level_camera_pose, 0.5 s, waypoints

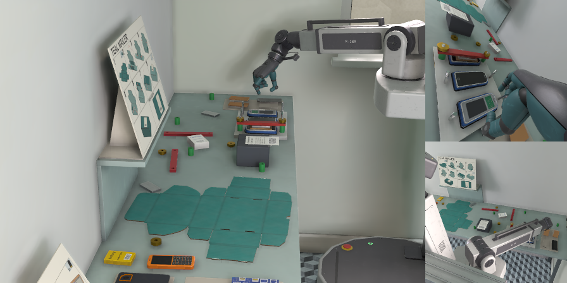R 214 838 2664, 1 100 -3, -82 0 -57, 28, tips 16 16 107, 16 81 108, 6 37 86, -9 31 78, -19 32 70. Base. Camera 941, 0 37 93, 100 0 0
R553709916501600497418500443028t500500500i500500500m500500500r500500500l500500500 B500500500

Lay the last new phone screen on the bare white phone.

R556709931499600496400500507025t500501499i500498497l501500500
